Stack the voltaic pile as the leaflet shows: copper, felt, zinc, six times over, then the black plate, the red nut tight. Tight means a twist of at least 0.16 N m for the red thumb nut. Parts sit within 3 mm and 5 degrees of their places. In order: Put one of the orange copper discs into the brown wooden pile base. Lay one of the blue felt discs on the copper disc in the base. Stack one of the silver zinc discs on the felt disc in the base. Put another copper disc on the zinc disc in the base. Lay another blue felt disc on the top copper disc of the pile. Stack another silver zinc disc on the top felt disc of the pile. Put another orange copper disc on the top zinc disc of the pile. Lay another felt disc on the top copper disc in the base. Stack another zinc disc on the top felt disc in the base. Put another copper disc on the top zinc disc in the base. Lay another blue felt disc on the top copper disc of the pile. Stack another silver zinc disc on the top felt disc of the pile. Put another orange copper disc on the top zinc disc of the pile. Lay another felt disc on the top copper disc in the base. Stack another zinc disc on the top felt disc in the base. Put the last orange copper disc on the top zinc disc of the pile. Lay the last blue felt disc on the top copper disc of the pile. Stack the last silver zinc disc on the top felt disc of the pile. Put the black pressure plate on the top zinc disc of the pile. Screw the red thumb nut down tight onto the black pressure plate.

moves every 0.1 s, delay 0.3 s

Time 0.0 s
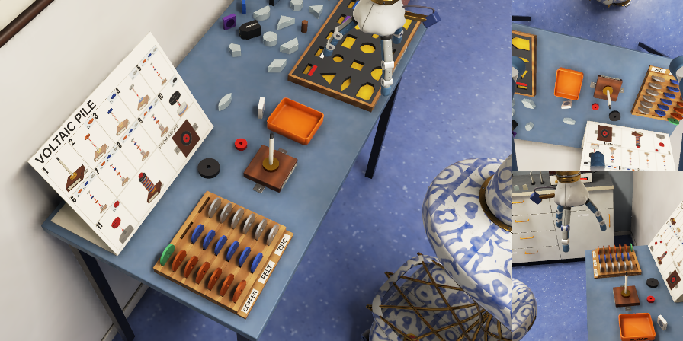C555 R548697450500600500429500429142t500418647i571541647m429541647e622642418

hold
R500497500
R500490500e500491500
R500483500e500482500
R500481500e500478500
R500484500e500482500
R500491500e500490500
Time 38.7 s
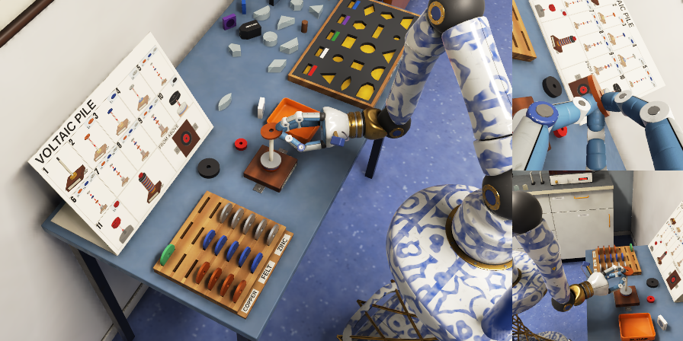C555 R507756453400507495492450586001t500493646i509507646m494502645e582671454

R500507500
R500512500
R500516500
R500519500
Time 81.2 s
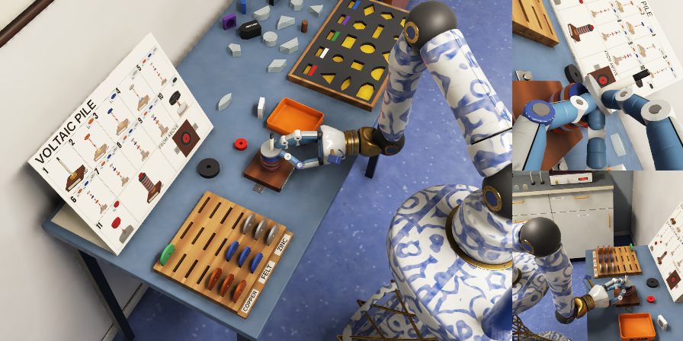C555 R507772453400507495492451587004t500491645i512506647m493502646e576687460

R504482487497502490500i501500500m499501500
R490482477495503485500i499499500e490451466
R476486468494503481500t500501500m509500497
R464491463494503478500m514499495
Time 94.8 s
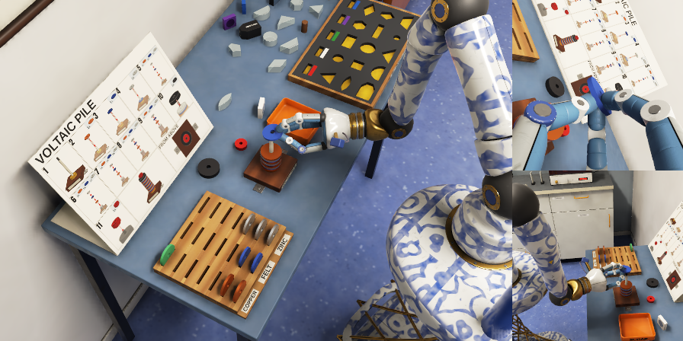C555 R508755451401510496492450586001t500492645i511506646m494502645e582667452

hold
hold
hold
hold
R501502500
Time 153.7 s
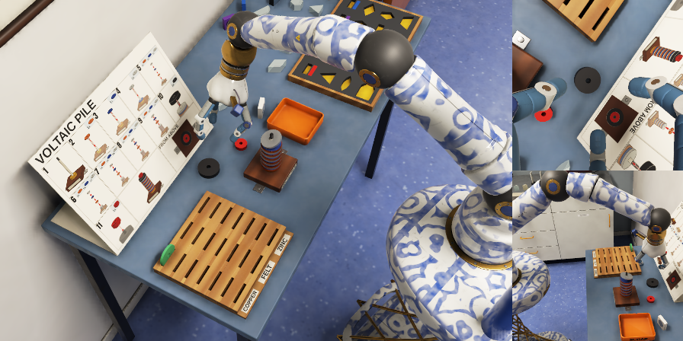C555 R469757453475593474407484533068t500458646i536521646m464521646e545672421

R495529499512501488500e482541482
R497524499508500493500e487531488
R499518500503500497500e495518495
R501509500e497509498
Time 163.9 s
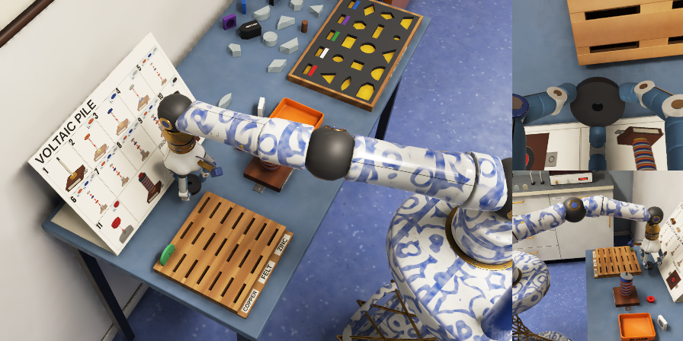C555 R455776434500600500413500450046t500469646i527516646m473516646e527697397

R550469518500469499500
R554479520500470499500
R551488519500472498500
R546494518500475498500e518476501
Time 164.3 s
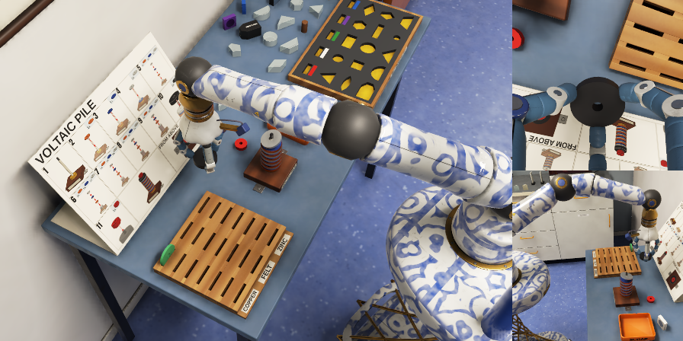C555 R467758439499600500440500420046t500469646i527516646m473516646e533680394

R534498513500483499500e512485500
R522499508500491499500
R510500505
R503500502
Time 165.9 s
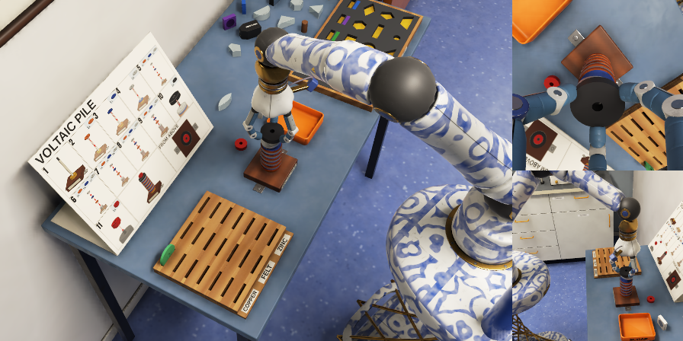C555 R502755452500600500486500401046t500469646i527516646m473516646e548659394

R500500500
R500503500
R500505500
R500504500
R500504500
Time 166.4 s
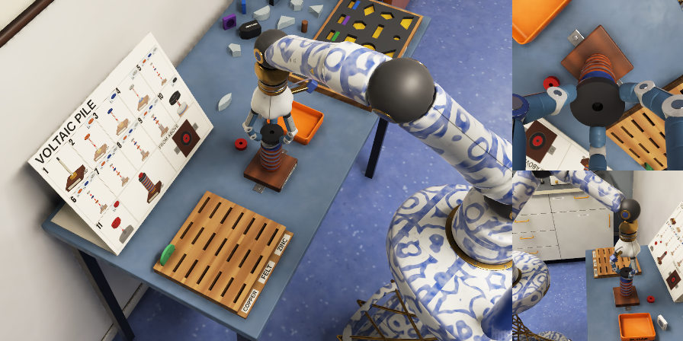C555 R501756452500600500486500401046t500469646i527516646m473516646e548659394

R500505500
R500505500
R501504500
R501503500
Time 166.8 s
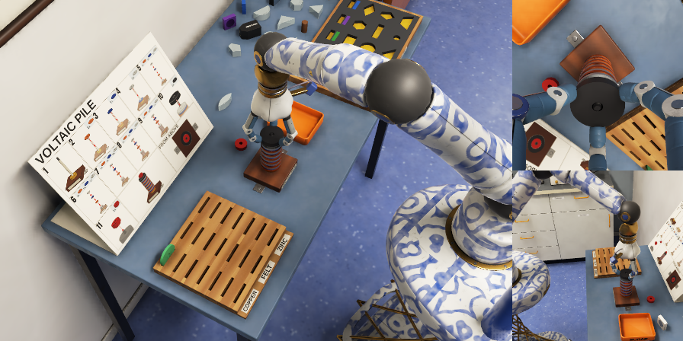C555 R501758452500600500486500401046t500469646i527516646m473516646e547660394

hold
hold
R500500500
Ri482488492m518489493
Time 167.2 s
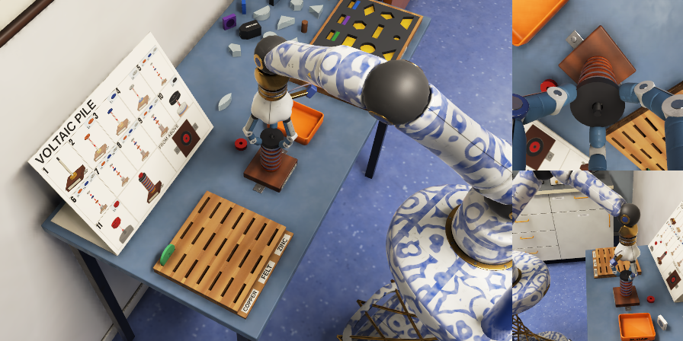C555 R501760452500600500486500401046t500469646i526516646m473516646e546661394

Rt500507498i491494497m509494497
R500499500t500501500i499500500m501500500
R500498500t500499500i501501500m499501500
Rt500499500i501501500m499501500
R500495500t500498500i501501500m499501500
R500490500t500497500i502501500m498501500
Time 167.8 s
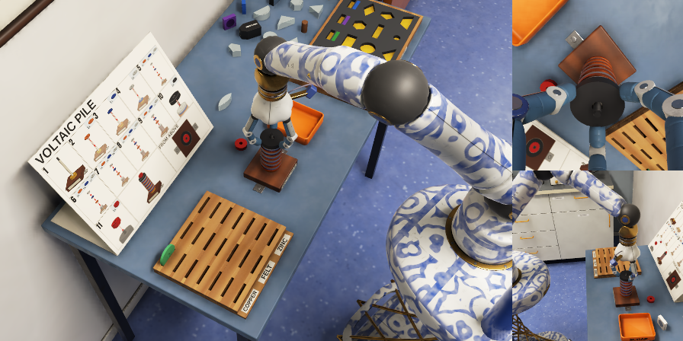C555 R501760452500600500486500401048t500468646i528516647m472516646e546661394

R498485503500494500500t500497500i503501500m497501500
R492479509500485500500i503502500
R482482519500476500500t500498500m498501500e494508515
R472493530500468500500e484524525
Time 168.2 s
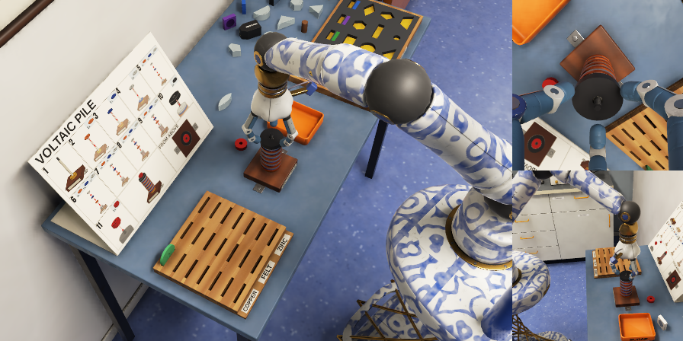C555 R501757452500600500487500401053t500465646i529517647m470517646e547660394

R468509534500465500500i501500500e480534533
R472524532500464500500e480540532
R479537524500464501500e483538527
R486547515500464501500
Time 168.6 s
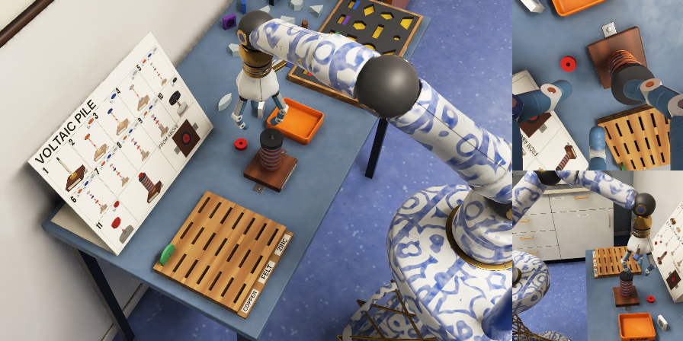C555 R492752461500600500527500404058t500463646i532519647m468518646e544664400

R492549509500465501500
R496546504500468501500e491525506
R499537501500477501500
R500526500501489501500
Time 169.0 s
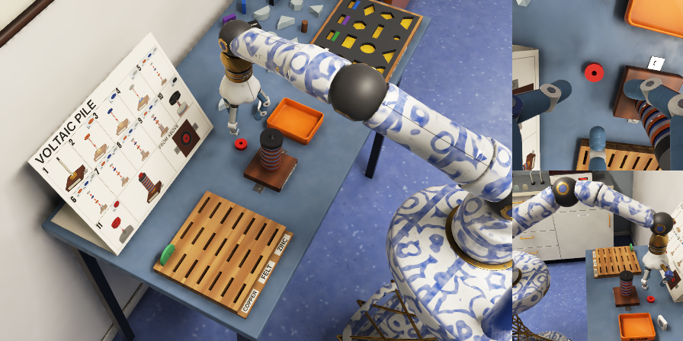C555 R483769470501600500573499432058t500463646i532519647m468518646e537681413

R500515501
R500506500500500501500
hold
hold
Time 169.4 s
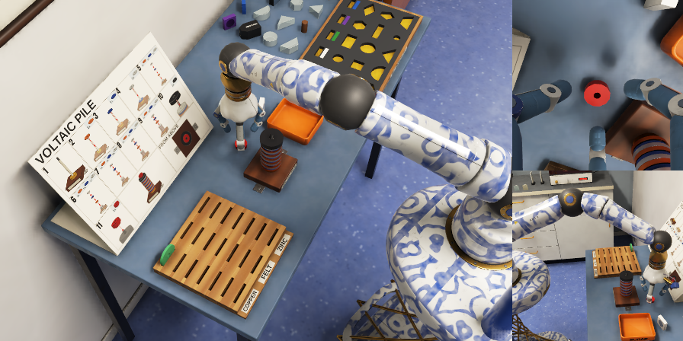C555 R483783471501600500589500455058t500463646i532519647m468518646e534690415

R500507497t500502500i497498500m502499500
R500514495t500504500i495497500m504498500
R500514497t500504500m504498500
R500511499t500504500i495497500m504498500
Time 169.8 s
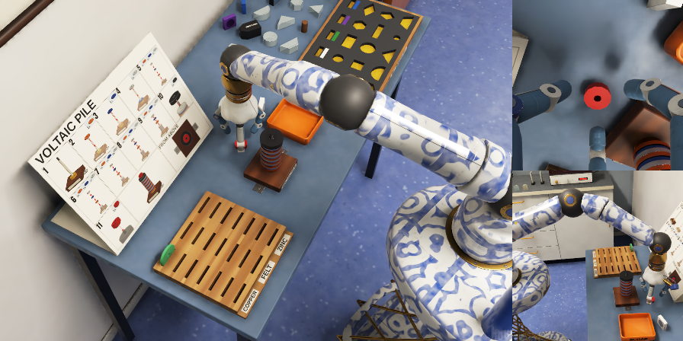C555 R483784471500600500589500455058t500463646i532519647m468518646e534690415

R500506500t500504500i495497500m504498500
Rt500504500i495497500m504498500
Rt500504500i495497500m504498500
Rt500504500i495497500m504498500
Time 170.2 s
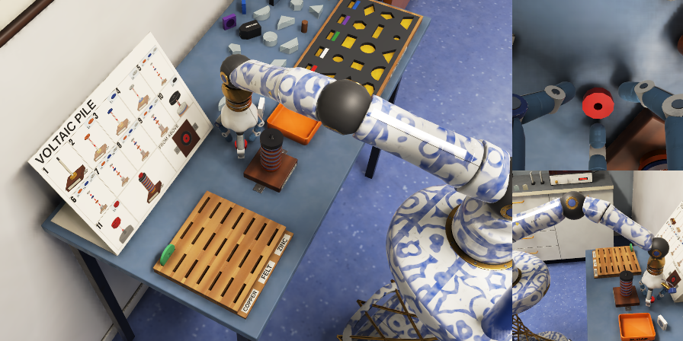C555 R483790470500600500589500455047t500468646i527515647m472516646e533693415

Rt500504500i495497500m504498500
Rt500504500i495497500m504498500
Rt500504500i495497500m504498500
Rt500504500i495497499m504497500
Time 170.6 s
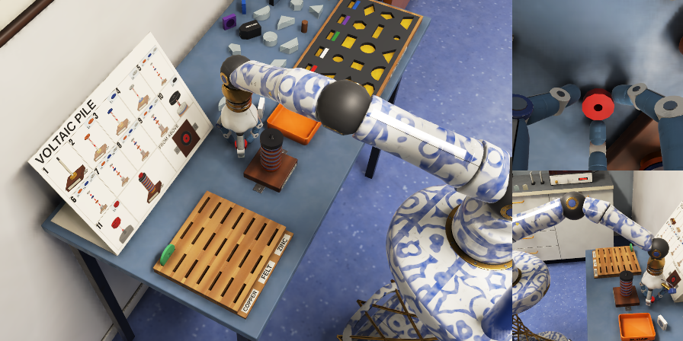C555 R483790470500600500589500455036t500473646i521512647m476514646e533693415

Rt500504500i495497499m504497500
Rt500502499i496498498m503498499
Rt500506497i490495495m509495495
R500499500t500511495i485491491m515492492
R500494500t500513495i484491491m516491492
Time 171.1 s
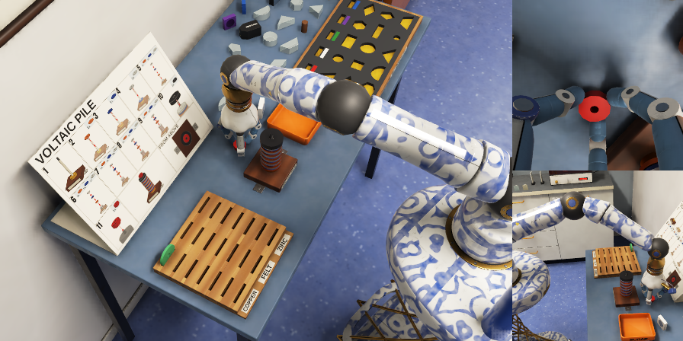C555 R483790470500600500589500455027t500477647i516509647m480512647e533693415

R500487500500498500500t500512495
R501479500500491500500
R501473499500482500500m516491492
R501473499500469500500e505485496
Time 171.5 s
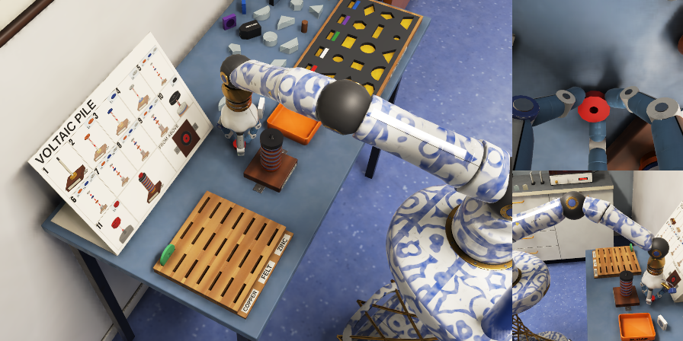C555 R483789470500600500589500455025t500478646i515508646m481511646e533692415

R502475499500459499500e504487496
R503475498500455499500e504487495
R504475497499454500500e505485495
R505476497499453500500e505486494
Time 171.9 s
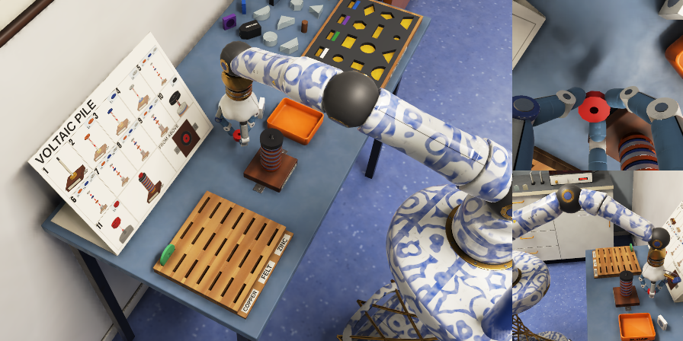C555 R483778470499600500598501481024t500478646i515508646m481511646e535686414

R506476496500453499500e505486492
R508477494500453499500e507484492
R510478494499454500500e508483491
R512480492499454500500e508481491
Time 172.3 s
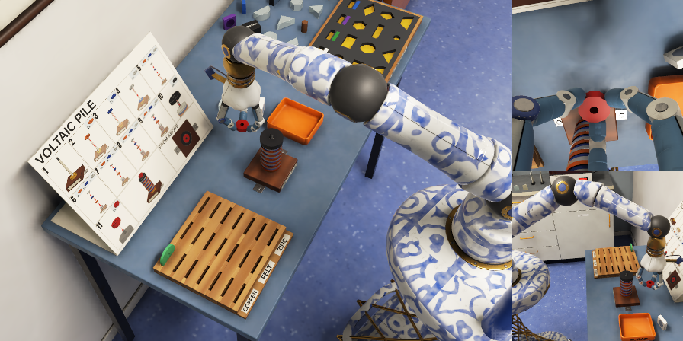C555 R485768469499600500587501549024t500478646i515508646m481511646e537679411

R514482490500453499500
R516485489500453499500
R518488488500454499500
R519491488499454499500
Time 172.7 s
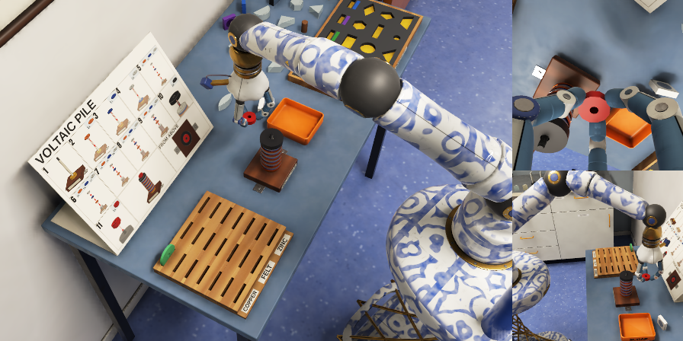C555 R489758466499600500533501594024t500478646i515508646m481511646e540671407

R519494487499456499500e523477503
R516497488500468499500e525479510
R508498493500485499500e516488509
R502499498499496500500
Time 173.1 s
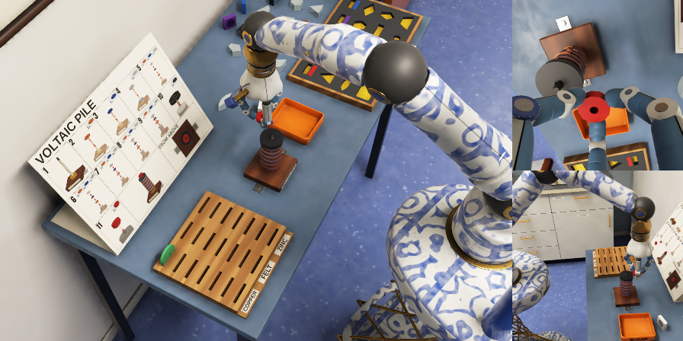C555 R498752460500600500456500590024t500478646i515508646m481511646e551657406

Rt500512495i485493492
hold
R500500500
R500500499500501499500
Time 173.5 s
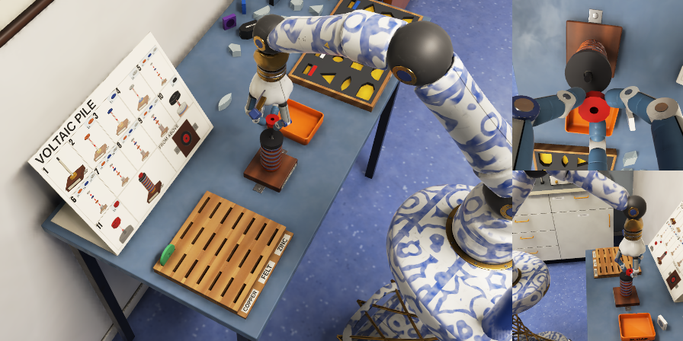C555 R501752457500600500437500578024t500478646i515508646m481511646e556654408

R500501494500506499500
R499502489500511500500
R499502487500512500500
R499502488501512500500
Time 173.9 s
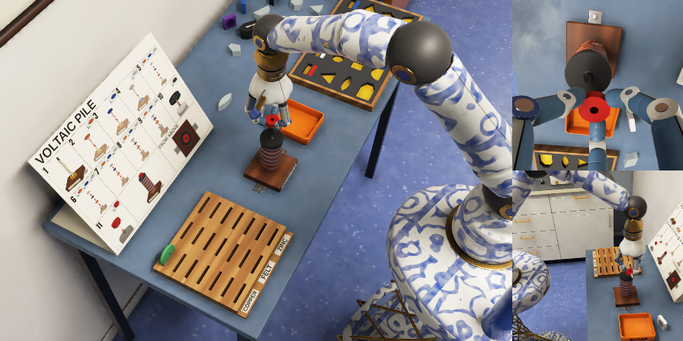C555 R501752457500600500438500578024t500478646i515508646m481511646e555654408

R500501493501508500500
hold
hold
hold
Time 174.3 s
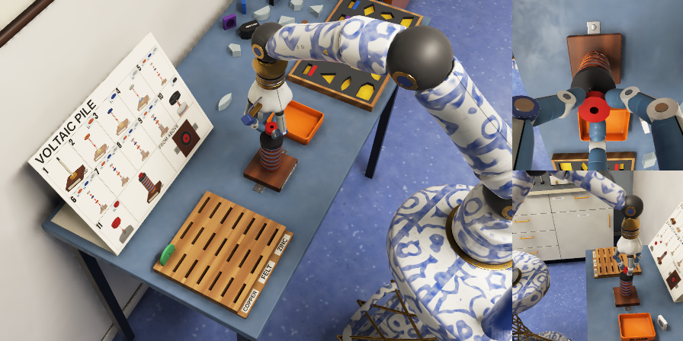C555 R500753452501600500452500588024t500478646i515508646m481511646e555654404

R499502500
R499505500
R500506500
R500506500
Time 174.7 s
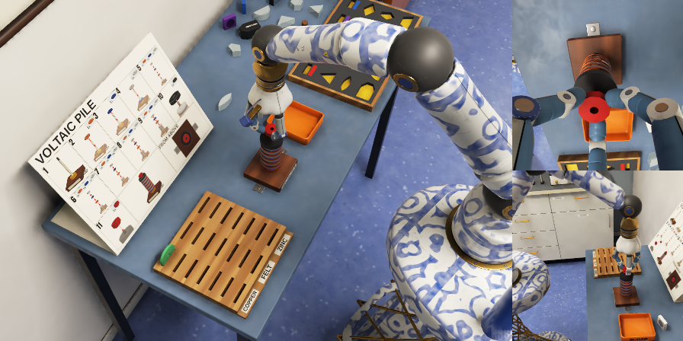C555 R501753452501600500455500589024t500478646i515508646m481511646e555653404

hold
R500501500
hold
Rt500510495i487494494m514491492
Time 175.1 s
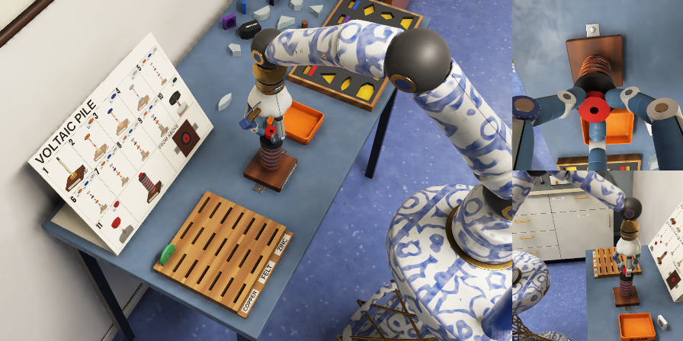C555 R500755452501600500455500589024t500478646i515509646m481511646e554654404

R500500500500502500500t500512495i486493493m516491492
R500501500500511500500m516490491
R500501501500523500500t500510496i488494494m514492493
R500501501500537500500i487494494m515491493
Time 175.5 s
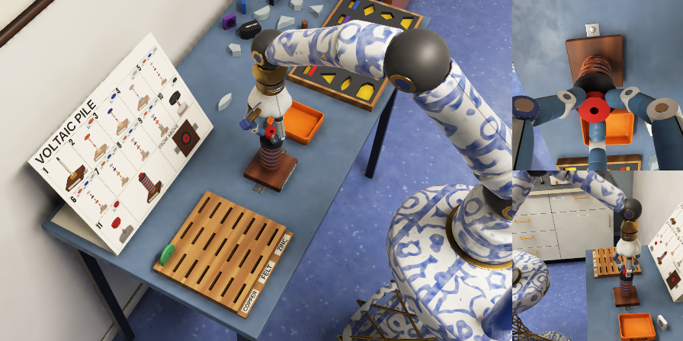C555 R500756452501600500455500589024t500479646i515509646m481511646e554654404

R500501501500548500500t500511495i485493493m516490492
R500501501500553500500
R501501501501554500500
R501501501501554500500
